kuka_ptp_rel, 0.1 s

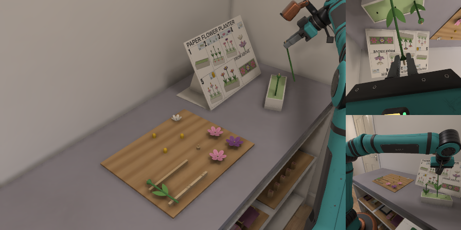R joints 43 15 78 43 86 -90, 721 -401 254, 48 48 -74, -70 71 0, 16. Camera -219 568 819, 73 -36 -58, -45 -89 -1

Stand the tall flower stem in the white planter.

PTP_REL {A1 0.57, A2 0.07, A3 1.26, A4 3.51, A5 -0.10, A6 -1.86}
GRIP(10.4)
